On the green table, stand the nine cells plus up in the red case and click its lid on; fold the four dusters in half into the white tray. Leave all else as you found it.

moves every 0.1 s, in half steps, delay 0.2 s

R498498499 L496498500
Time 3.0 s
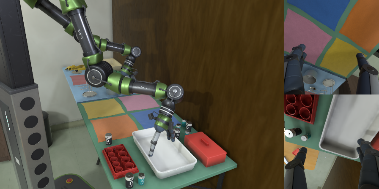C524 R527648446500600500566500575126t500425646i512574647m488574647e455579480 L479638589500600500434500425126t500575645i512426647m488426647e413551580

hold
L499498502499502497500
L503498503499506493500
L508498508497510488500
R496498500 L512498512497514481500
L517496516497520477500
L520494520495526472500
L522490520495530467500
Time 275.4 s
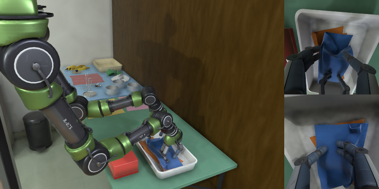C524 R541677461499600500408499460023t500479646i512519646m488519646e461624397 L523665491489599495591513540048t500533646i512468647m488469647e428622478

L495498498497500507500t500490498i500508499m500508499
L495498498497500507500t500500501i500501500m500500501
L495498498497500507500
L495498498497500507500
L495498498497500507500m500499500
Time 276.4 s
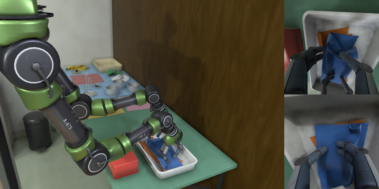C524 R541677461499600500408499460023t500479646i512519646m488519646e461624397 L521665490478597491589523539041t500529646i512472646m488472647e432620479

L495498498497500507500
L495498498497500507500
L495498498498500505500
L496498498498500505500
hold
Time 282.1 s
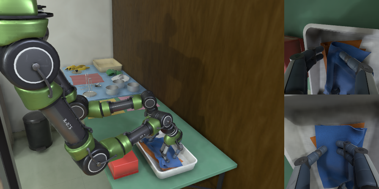C524 R541677461499600500408499460023t500480646i512519647m488519646e461624397 L511675494471595487587532538041t500529646i512472646m488471647e427623481

hold
Ri500502500 L495502502
hold
Lt500501500
hold
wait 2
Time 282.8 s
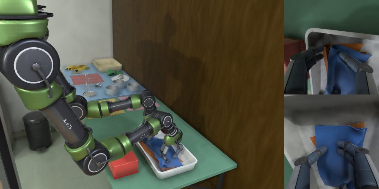C524 R541677461499600500408499460023t500480646i512520646m488519646e461624397 L510675495471595487587532538041t500529645i512472646m488471647e426623481

hold
Ri500500501
L497498501
L497492501
L498482499
L501472498
L503466497
R499500497 L507466499t500499500
Ri500501500 L513472499
R499502497t500498500 L522478501
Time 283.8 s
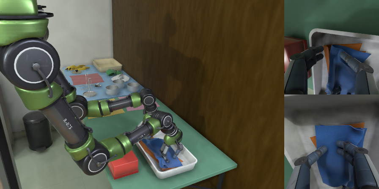C524 R541677461499600500408499460023t500480646i512519647m488519646e461624397 L510670495470595487587532538041t500530645i512472646m488471647e427623481

L528484501
L532486501
Rt500498501 L532488501
L534490502
L532490501
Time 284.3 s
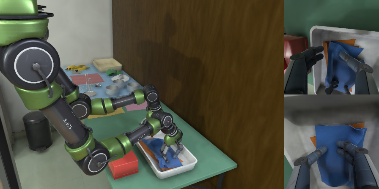C524 R541677461499600500408499460023t500479645i512519647m488519646e461624397 L514667496470595487587533538041t500529645i512472646m488471647e431621482

L528492501
L522492501
L515494500
Ri500501500 L509496500
Rt500499501
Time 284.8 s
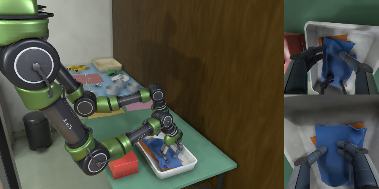C524 R541677461499600500408499460023t500479646i512520647m488519646e461624397 L521665496470594487587533538041t500529645i512472646m488471647e437617482

hold
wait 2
Rt500498500i500499500 Lt500509500i500491500m500492500
R496502498 L499500497t500517500i500483500m500483500
L500500496t500519500i500481500m500481500
L500500496501500498500i500487500
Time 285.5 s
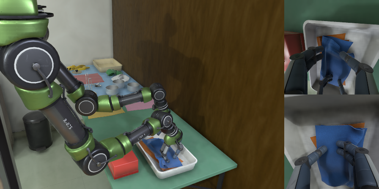C524 R541677461499600500408499460023t500479646i512520647m488519646e461624397 L522665496470595487587533538048t500533646i512468646m488468647e438617483

L502500495
Ri500501500 L502500495502500496500
Rt500499500 L502502495
L501502494
L501502494501500498500
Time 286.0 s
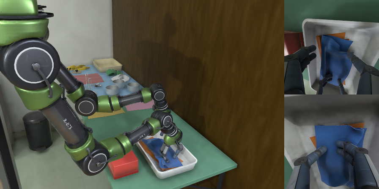C524 R541677461499600500408499460023t500479646i512519646m488519646e461624397 L523665495471595487587532538080t500549646i512452646m488452647e438617482

hold
Rt500500501 L500500496502500496500
L500500496
hold
hold
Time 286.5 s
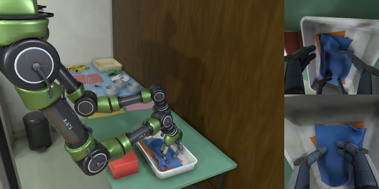C524 R541677461499600500408499460023t500479645i512519646m488519646e461624397 L523666495472595488587530538081t500549646i512452646m488452647e438617482

hold
hold
L501502498
L502506496
L502508495
L502510495
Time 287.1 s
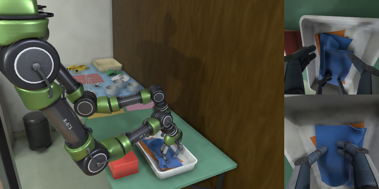C524 R541677461499600500408499460023t500479646i512519646m488519646e461624397 L523666494473596488588529538081t500549646i512452646m488452647e438617481

Rt500500499 L502512495
L502512495
L502512495
R498500499 L502512495
L501512494
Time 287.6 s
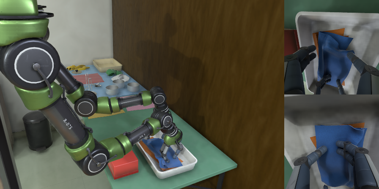C524 R541677461499600500408499460023t500479645i512519646m488519646e461624397 L524668493473596488588529538081t500549646i512452646m488452647e438617481

Rt500502500i500498500m500498500 L501512494
R498502499t500505499i500496499m500496499 L501512494
Rt500507497i500494498m500494498 L501512494
Rt500506499i500495499m500495499 L501512494
Rt500502500i500498500m500498500 L500512496
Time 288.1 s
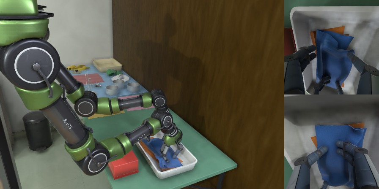C524 R541677461499600500408499460016t500483644i512516646m488516645e461624397 L525671492473596488588529538081t500549646i512452646m488452647e438617481

Rt500499501i500500501m500501501 L500510496
Rm500501501
Rt500498501
hold
R498502499t500498501i500501500
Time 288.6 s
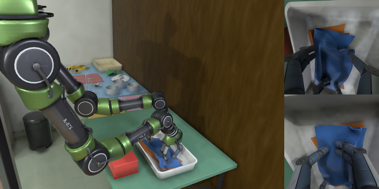C524 R541677461499600500408499460014t500484644i512515646m488514646e461624397 L525673491473596488588529538081t500549646i512452646m488452647e439617480

Rm500501501
Ri500501501
hold
Rt500498501m500502500
hold
R498500499m500501500 L499500502
hold
R498502499
L498500499
hold
R498500499
hold
R498502499
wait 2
R498500499 L498502499
hold
R498502499 L497500501
L494500504
L490500507
L489500510
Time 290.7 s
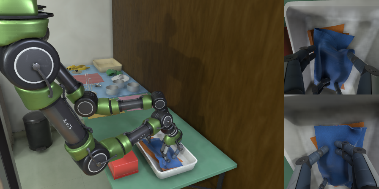C524 R541677461499600500408499460015t500483645i512515646m488515646e461624397 L525674491474596488588529538080t500549645i512452646m488452647e438617480

L488502512
L488502512
L486500511
L486500511
L485500513502500501500
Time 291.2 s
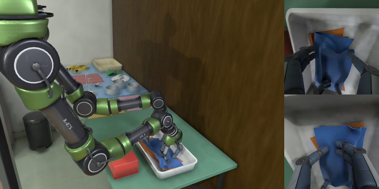C524 R541677461499600500408499460015t500483645i512515646m488515646e461624397 L523674493474596488588529538080t500549645i512452646m488452647e437618481

L485502513
L487500514
L485500513
L485500513
L485502513
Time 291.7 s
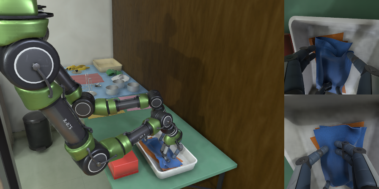C524 R541677461499600500408499460015t500483645i512515646m488515646e461624397 L521674496474596489588528538081t500549645i512452646m488452647e435619481

L489500510
L492500509
L493500506
L494500504
hold
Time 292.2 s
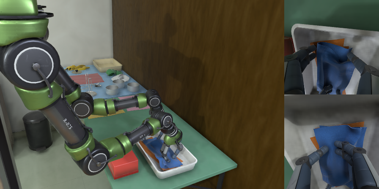C524 R541677461499600500408499460015t500483645i512515646m488515646e461624397 L519674499474596489588529538081t500550645i512452646m488452647e433620482

hold
hold
L500494500t500496500i500504500m500504500
L500488500t500488500i500512500m500511500
L502478501t500488500i500512500m500511500
L503472499t500488500i500512500m500512500
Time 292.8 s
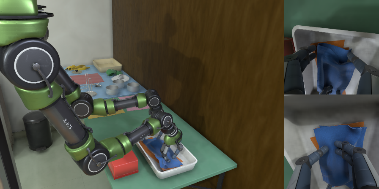C524 R541677461499600500408499460015t500483645i512515646m488515646e461624397 L518674499473596489588529538080t500549645i512453646m488452647e433620482

L505472498502500496500t500498500i500502500m500502500
L508474497503500493500t500491498i500507499m500507499
L511480496506500487500t500495500i500504500m500505500
L513486495505500483500t500492499i500506499m500507499
L514490493506500481500t500499501i500502501m500502500
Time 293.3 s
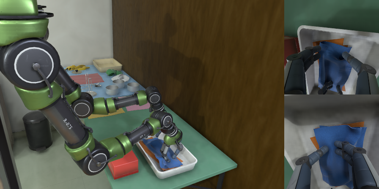C524 R541677461499600500408499460015t500483645i512515646m488515646e461624397 L520669499476597490588526539050t500534645i512467646m488466647e433620482

L517492492509500480500t500494499i500505499m500505499
L517490490509500480500t500502501i500500501m500500501
L517492492509500480500i500499500
L516492494508500482500
L511494494506500485500m500499500
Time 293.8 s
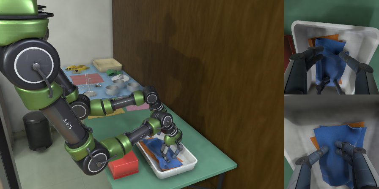C524 R541677461499600500408499460015t500483645i512515646m488515646e461624397 L523667498489599495591512540041t500529645i512471646m488471646e428622480

L509494495505500489500
L506496496503500493500
hold
hold
hold
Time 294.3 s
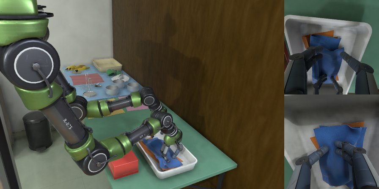C524 R541677461499600500408499460015t500483645i512515646m488515646e461624397 L526666497498600499592502540045t500531646i512470646m488469647e426623479

hold
L496498498t500508500i500492500m500492500
L495498496498500504500t500517500i500483500m500484500
L493498495497500507500t500524500i500476501m500477500
L494498493496500509500t500521499i500479500m500479499
L494500493495500511500t500513499m500486499
